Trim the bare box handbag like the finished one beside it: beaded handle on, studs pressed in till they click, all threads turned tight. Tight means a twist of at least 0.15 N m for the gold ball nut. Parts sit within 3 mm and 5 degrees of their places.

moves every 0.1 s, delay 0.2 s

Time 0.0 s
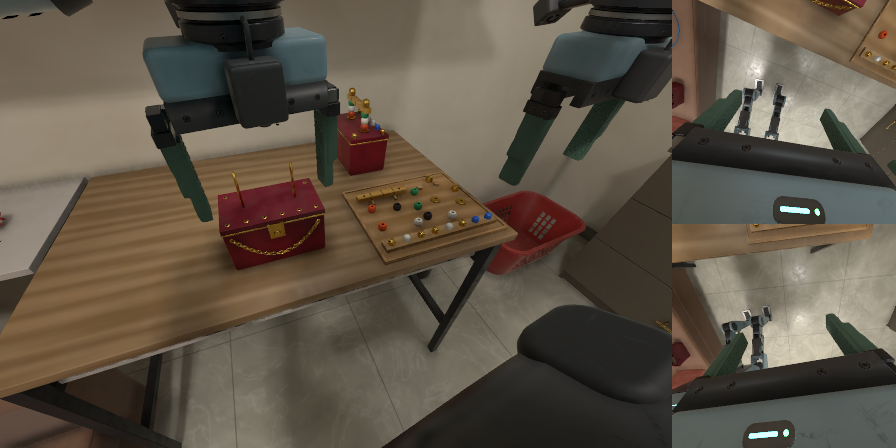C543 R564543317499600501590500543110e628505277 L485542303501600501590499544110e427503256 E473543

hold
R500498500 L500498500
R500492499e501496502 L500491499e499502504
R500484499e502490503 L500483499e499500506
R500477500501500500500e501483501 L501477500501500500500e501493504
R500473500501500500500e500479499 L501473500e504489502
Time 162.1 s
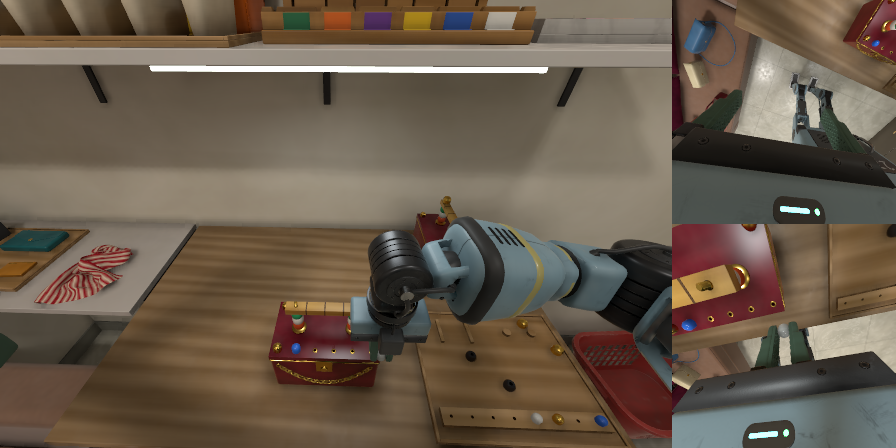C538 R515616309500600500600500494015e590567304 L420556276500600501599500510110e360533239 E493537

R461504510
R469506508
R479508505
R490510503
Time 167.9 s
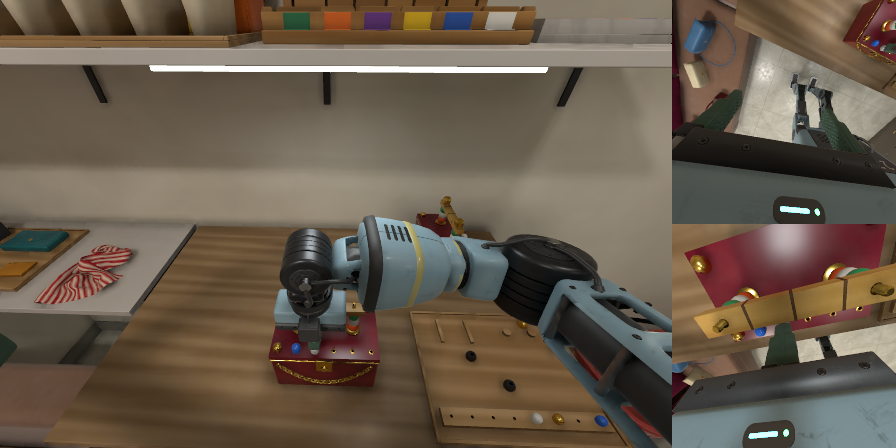C537 R492621315499600500600501494000e569570307 L420556276501600501599499510110e360533239 E493537

R525483495
R538491493
R547497492
R551503491
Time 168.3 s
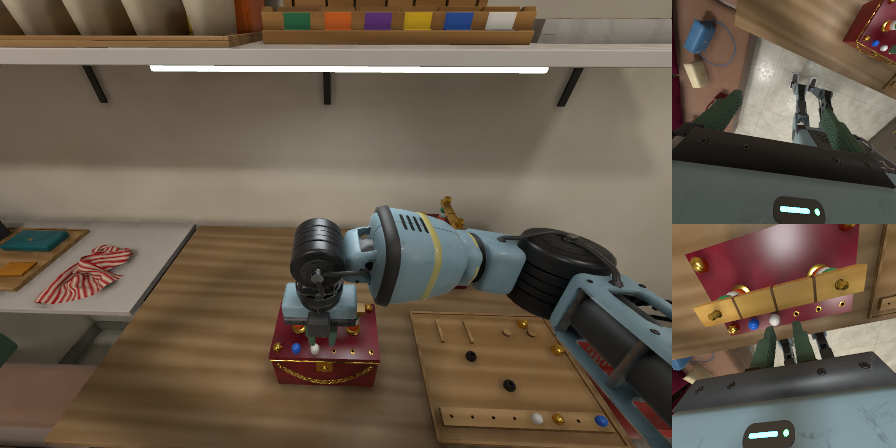C537 R500615314499600501600501494025e580567307 L420556276501600501599499510110e361533239 E493537

R552508490
R552510489
R551512489
R551514490
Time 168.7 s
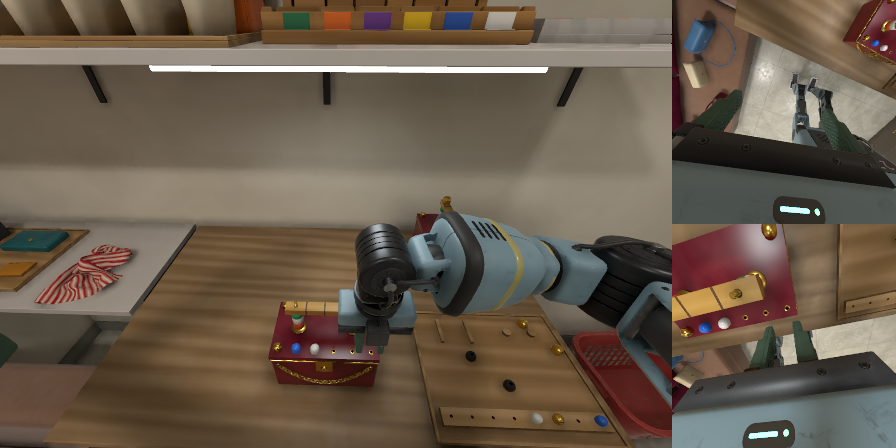C538 R522617309499600501600501494025e603568298 L420556276501600501599499510110e360533239 E493537

R550515490e545496468
R550515490e543493464
R551514491
R551514491
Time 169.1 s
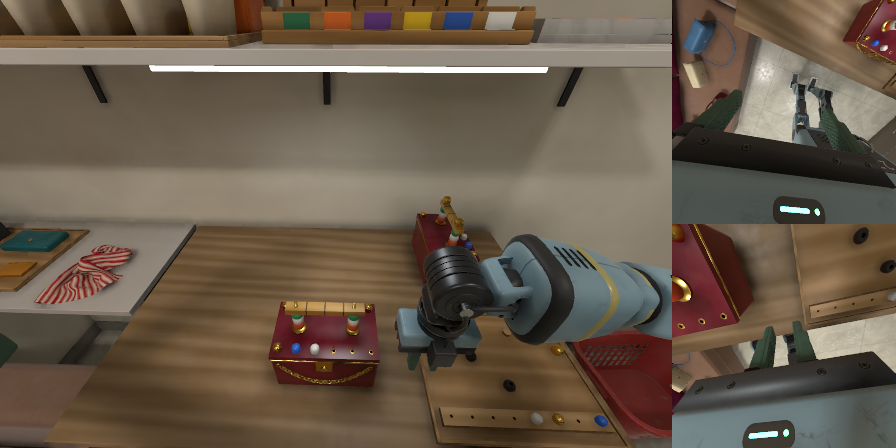C538 R545623304499600501600501494025e623566283 L420556276501600501599499510110e360533239 E493537

R550515490
R550515490
R550515491
R549514491
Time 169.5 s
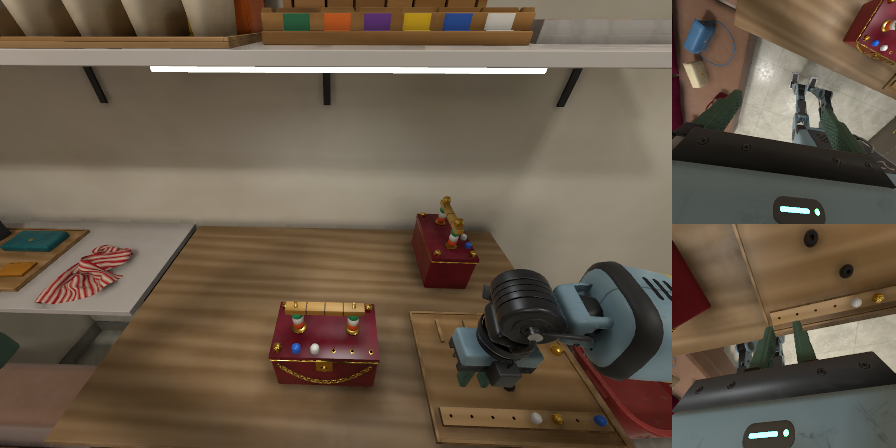C538 R568630300500600501600500494025e638563263 L420556276501600501599499510110e360533239 E493537

R545514492
R540514493
R532513494
R524512495
